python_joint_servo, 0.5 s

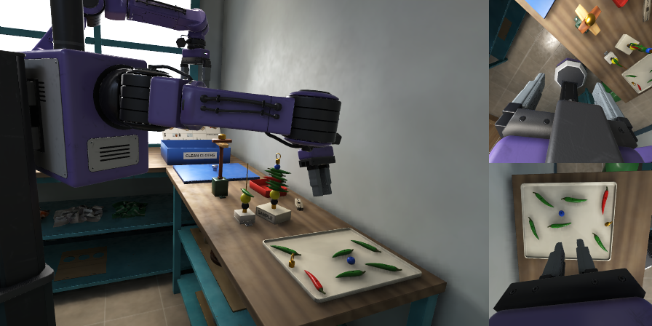R joints 85 67 91 95 -60 -129 4, 490 -441 176, -14 -34 -93, -94 35 1, 26. L joints 153 3 32 72 16 -103 61, 522 92 444, 0 0 -100, 0 -100 0, 94. Torso joints 767. Base. Camera -279 -709 426, 80 56 -23, 58 -81 6
right.servo_j([1.479, 1.168, 1.595, 1.658, -1.041, -2.260, 0.073])
right.gripper.move(0.026)
left.servo_j([2.668, 0.059, 0.555, 1.264, 0.276, -1.806, 1.072])
left.gripper.move(0.094)
torso.move(0.767)
base.move(0.000, 0.000, 0.000)

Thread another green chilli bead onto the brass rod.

right.servo_j([1.289, 0.868, 1.670, 0.871, -1.455, -1.776, -0.691])
left.servo_j([2.666, 0.059, 0.555, 1.263, 0.274, -1.805, 1.070])
